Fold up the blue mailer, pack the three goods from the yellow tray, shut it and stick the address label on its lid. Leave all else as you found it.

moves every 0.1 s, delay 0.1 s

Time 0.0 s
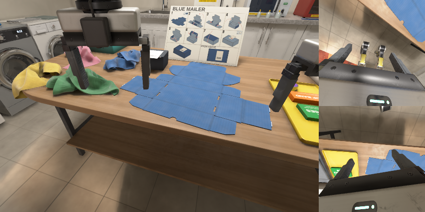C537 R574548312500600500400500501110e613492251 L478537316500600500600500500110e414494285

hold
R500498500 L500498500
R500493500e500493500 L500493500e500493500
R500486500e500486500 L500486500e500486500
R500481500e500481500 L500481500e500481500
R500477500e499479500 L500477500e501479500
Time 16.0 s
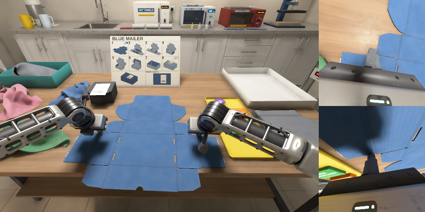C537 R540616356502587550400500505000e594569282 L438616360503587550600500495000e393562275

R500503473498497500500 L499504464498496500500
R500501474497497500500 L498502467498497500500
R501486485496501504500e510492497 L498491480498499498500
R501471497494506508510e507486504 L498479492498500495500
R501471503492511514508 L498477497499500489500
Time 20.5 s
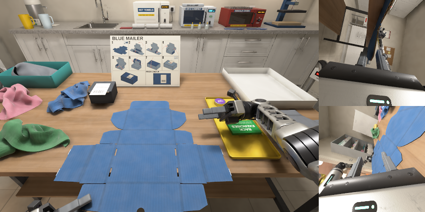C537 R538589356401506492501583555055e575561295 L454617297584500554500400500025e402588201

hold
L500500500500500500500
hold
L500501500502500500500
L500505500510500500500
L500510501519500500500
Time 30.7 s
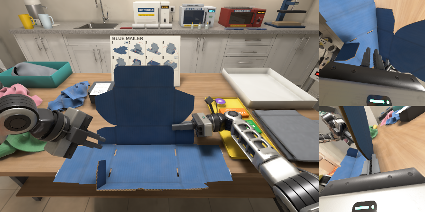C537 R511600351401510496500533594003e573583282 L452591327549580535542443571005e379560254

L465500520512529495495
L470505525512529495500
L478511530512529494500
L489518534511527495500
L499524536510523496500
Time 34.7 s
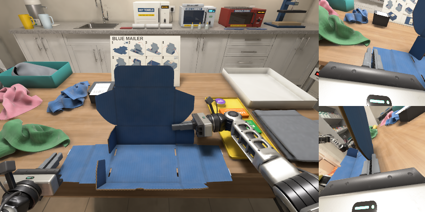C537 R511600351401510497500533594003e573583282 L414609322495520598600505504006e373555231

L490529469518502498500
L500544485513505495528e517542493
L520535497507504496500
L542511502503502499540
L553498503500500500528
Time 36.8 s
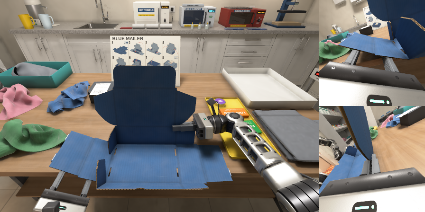C537 R512599349400509498500522598003e574585279 L439607316500500600580560500062e383575229

R499502494509500499500 L514482501500500529500
R500502494510500499500 L516483501500501529500
R499502495509500499500 L518485501500501529500
R499502495509500499500 L519487501500500529500
R499502495509499499500 L520490502500500529500e510513509
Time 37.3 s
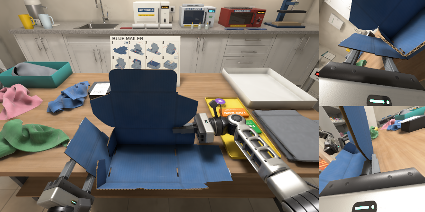C537 R512598346400510500500506600003e576588275 L448598316500501600535594499062e385579231

R499502497506498499500 L518493510500500525500e511513513
R499502499502497499500 L516495518500500520500
R499502499500495499500 L512497523500500517500
R498502497500494500500 L509498525500500515500
R497502497500494500500 L507498526500500516500
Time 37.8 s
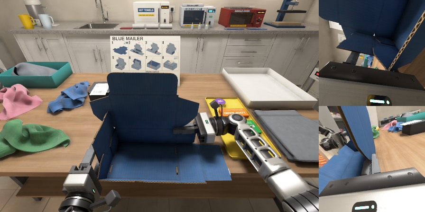C537 R512598346401510496496500600003e576587277 L455595325500501600496600499062e391585239

R498502497500495500500 L506499523500500520500
L507500514500500524500
L508501505500500527496
L508502502500500528500e504501511
L507503502500500528496e504501511
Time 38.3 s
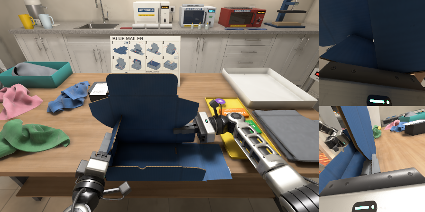C537 R512598346401510494494500600003e575586278 L459595331500501600452588499058e394586246

L507504502500500529500e505502509
L507506501499500529497e505502508
L506507501497500527500e504500508
L505509501494501526500
R498502498499497499500 L505511501487502523500
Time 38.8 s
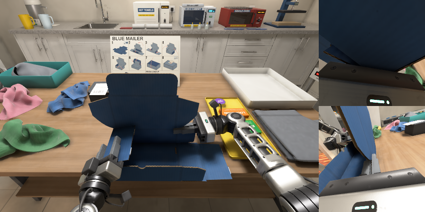C537 R512599346401510494494500600003e575586278 L462597331500505600414551497052e395586250

L505512500481503521497
L504513500479504520500
L502513499478505519500
L502513498478507518500
L501514498477508516497
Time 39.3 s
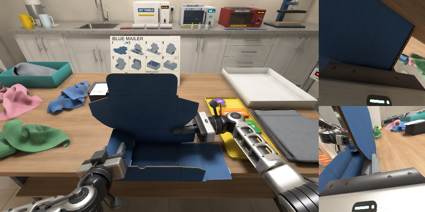C537 R512599346401510493493500600003e575586279 L464603330500541591401514494049e395582258

L500516496476506512500
L499516495477505509488
L497511496485503505500
L496505499494501501490
L493503500498500500490
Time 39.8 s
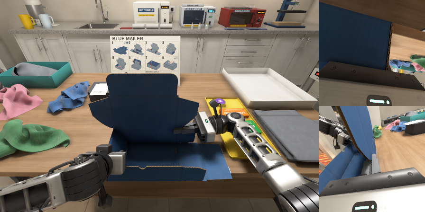C537 R512599346401510493493500600003e575586279 L462608328500567575400500500028e394577264

L494503500499499500490
L495502501500499500500
L496503501498499500500
L495503502486499501500
L495504503474499502500
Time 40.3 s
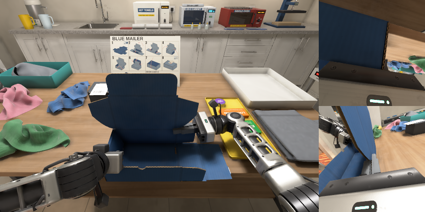C537 R512599346401510493493500600003e575586279 L461608328501573568400501500023e394575265

R499502498500500500500 L496506508472500502492
R499502498500501500500 L497507511476499502500
R499502498499501500500 L498505511486499501500
R499502498499501500500 L499502509494499501490
R498502498500502500500e505502495 L499501506
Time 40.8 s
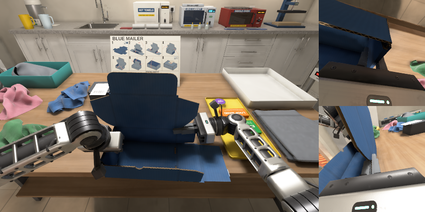C537 R512599346401510499499500600003e576588276 L460609333502591541400502501020e398571274

R498502497500501500500e505502496 L498500505499499503490
hold
R497502497499498499500 L499502502
L499509502
L498517502
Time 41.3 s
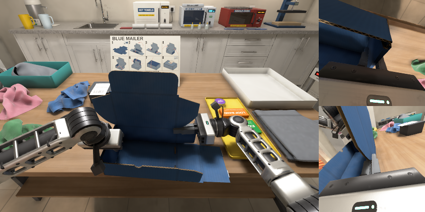C537 R512598346401510502502500600003e578588274 L460609334503591541400502502020e398571274

L498522502499497503500
L498528503
L498534503
L498536503
L497533502
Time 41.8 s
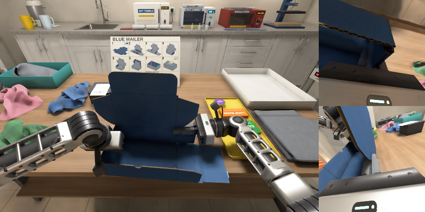C537 R512599347401510502502500600003e578589275 L460613335503591542400502502021e398573274

L497527501498497503488
hold
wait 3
L497511499
L497498497
L498495497
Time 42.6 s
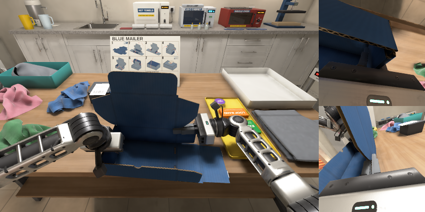C537 R512598346401510501501500600003e578588274 L460612334502591541400502500020e398572273

L498496500499499503510
L499499501500500502509
hold
hold
hold
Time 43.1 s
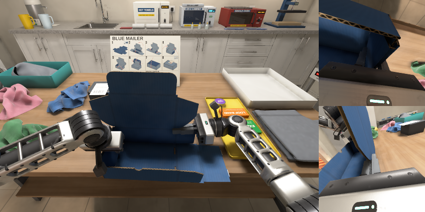C537 R511598346401510501501501600003e578588274 L459611334500592540400500500028e398572274

hold
L503501504500502500500
L505501507500504500496
L503500505
L500498503501501500490
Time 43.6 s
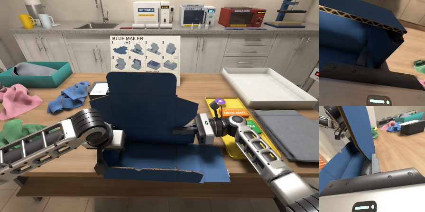C537 R511598346401510501501501600003e578588274 L460611335501592540400500504025e399571275

L499496502
L499495502500500500493
L498494501
L498494501501500500491
L498494501
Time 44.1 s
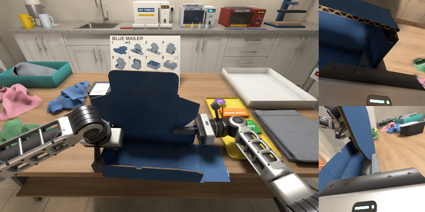C537 R512598346400508501501500600003e577589274 L459609335501592540400500504012e398570275

L499495501
hold
L501498501
L501507501
L501516501
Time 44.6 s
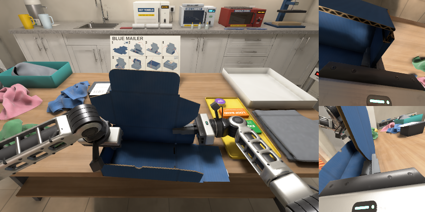C537 R512598346400509501501500600003e577589274 L458609336501591540400499504010e398570275

L501519501
L500520502
L500524502
L500526502
L500527502
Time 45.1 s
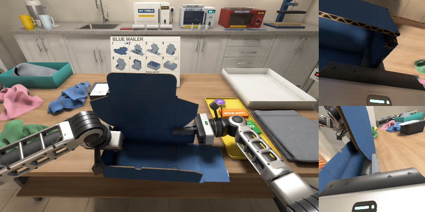C537 R511599347401511502502500600003e578589275 L458613337502591542400500505011e398572275

hold
hold
hold
L500524503500499500495
hold
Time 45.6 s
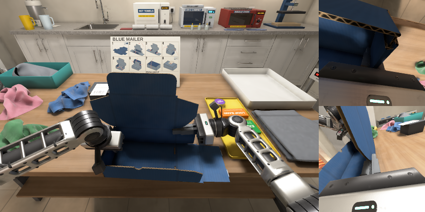C537 R511599347401511502502500600003e578589275 L458613337502592540400500505010e398572275

L500523503501499501500
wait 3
L500508501
L500495499
L500492499
hold
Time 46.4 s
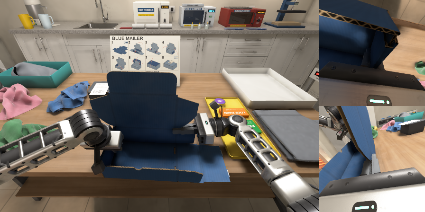C537 R512598346400509501501500600003e577588274 L458612335500592539400499504009e398571275

hold
hold
L502501501501500498507
L502505501
L501508501
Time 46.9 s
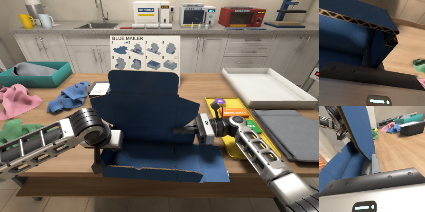C537 R512598346400509501501500600003e578588274 L458612336501592539400499504010e398571275

L501510501
L501512502
L500515502
L500520503502499500500
L500523503
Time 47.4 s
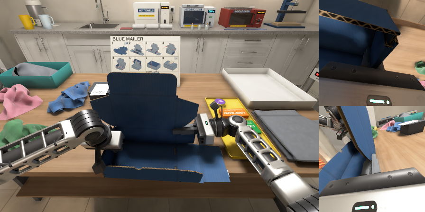C537 R512599346401511502502500600003e578589275 L459613337502592539400500505010e398572275

hold
L500523502
L500523503
hold
hold
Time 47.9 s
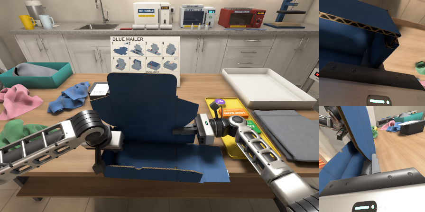C537 R512599346401511502502500600003e578589275 L458614337502592539400500505010e398572275

hold
R500502502500500500500
hold
hold
R500502502499499500500
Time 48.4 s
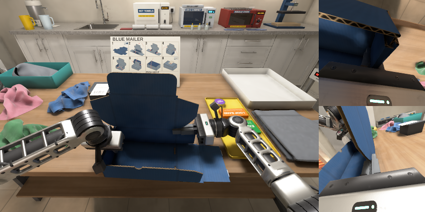C537 R512599347401511503503499600003e578589275 L459614337502592538400500505010e399572276

hold
R500502502499499500519 L500516503502499500490
L500505501501500500500
R513500501499498500500 L500500501
R536495499 L499499500
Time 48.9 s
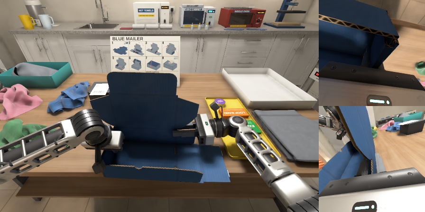C537 R512599346401511502502501600022e579588274 L459613336502592538400500505009e398571274

R549494498502498500500
R546496499506497499500
R533498501512495496496
R518501501519493493500
R508504501524491492496
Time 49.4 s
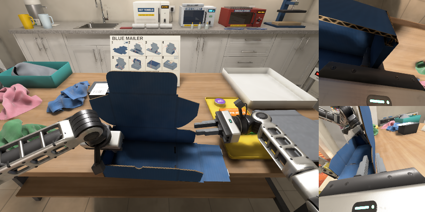C537 R534597346401516497495487599018e587582276 L458613336502592539400500505009e398571274

R504505502526491491500 L500501500
R501505503527491490497
R501505503527490490500
R500504504527490490500
R500505504528490490500
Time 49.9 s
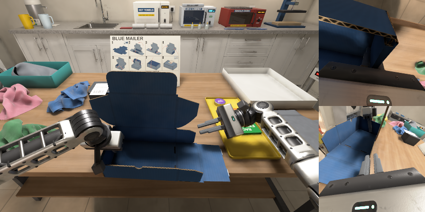C537 R535599347407536492472444578012e587579279 L458613336502592539400500505009e398571274

R500505504528490490496
R499505504527490491500
R499505504527491491500e507499496
R499506505527491491500
R497506505525491491494
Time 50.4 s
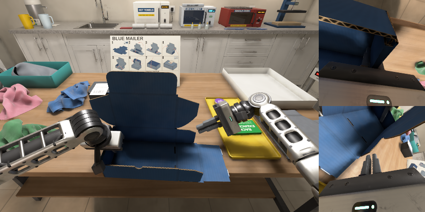C537 R535602349416555500448421533006e590578278 L458614336502592539400500505009e398571274

R494507505522492492500
R489511505517494494500
R481517504508497497500
R482515495
R493507481
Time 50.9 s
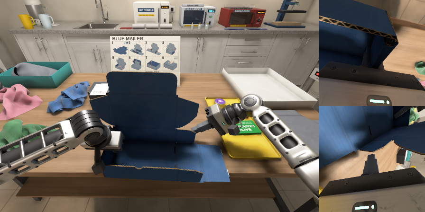C537 R528608352422562509438422502000e588581276 L459614336502592539400500505009e398571274

R501501471501502498500
R498499469503504495500
R490499471505506491500
R484499475508509487500
R479499481510510485500
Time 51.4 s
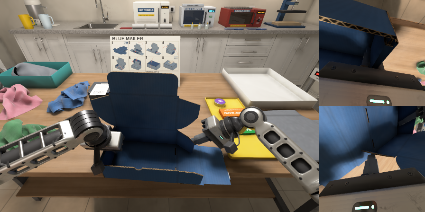C537 R525609337431570519430429503000e596586263 L459614336503592539400500507009e398571274

R474499487510509485500
R471499494511508483500
R471499502512508481500
R472499509511507483500
R474499515509505486500
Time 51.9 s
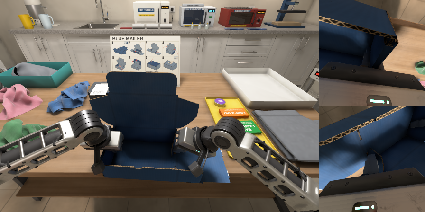C537 R511609333461580545411455504000e585589269 L458614336502592539400500505009e398571274

R479500521506503491500
R484500525503501496500
R491488515
R496465494
R504457476497499498500
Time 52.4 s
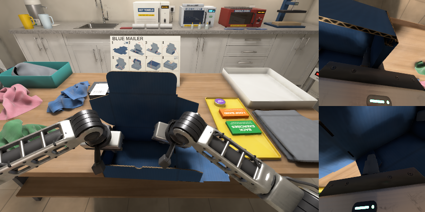C537 R502604342472581552406465504000e574586278 L458613336502592539400500505009e398571274

R516467465492498493500e505487512
R528481457487498488500e511485511
R535493449484498485500e521477512
R538499445482497483500e529469513
R540500444481497482500e531461513
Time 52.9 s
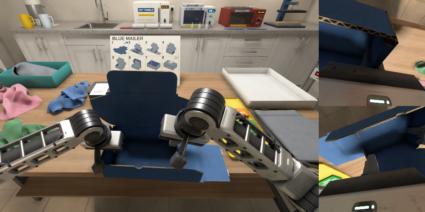C537 R514591319487593534401484506000e582575285 L459613336502592539400500505009e398571274

R534509454484498485500e529464507
R521526472489499491500e524479499
R510537488e518491494
R505539498e515492494
R504529510499500503500e515491494
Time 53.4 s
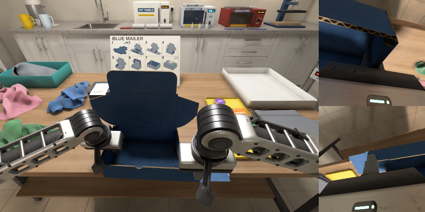C537 R526603303504599515400503504000e594564285 L458613336502592538400500505009e398571274

R505513524499500508500
R501502532497500510500
R494500533495500510500
R484500530494499508500
R476499525492499505500
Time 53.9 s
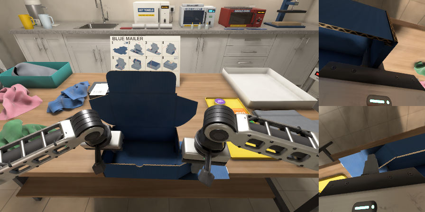C537 R525608317489599509401489505000e596563284 L458614336501592538400500503009e398571274

R470499517491499503500
R467500508490499500500
R466500498490499497500
R467500489492499494500
R473500481494499493500
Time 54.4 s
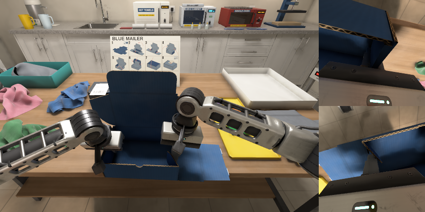C537 R508608322489599491401489505000e576563294 L458613336502592538400500505009e398571274

R480500476496499493500
R487488485498500494500e484490508
R495466504e492471513
R506458516504500499500e504466511
R517467518512500500500e517475504
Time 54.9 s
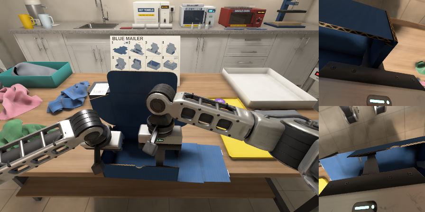C537 R501598317499599487400499504000e569553300 L459613336502592538400500505009e398571274

R527483518520500499510
R533494519525500499507
R536500520528500499500
R537501520529500498504
R537501520529501498506
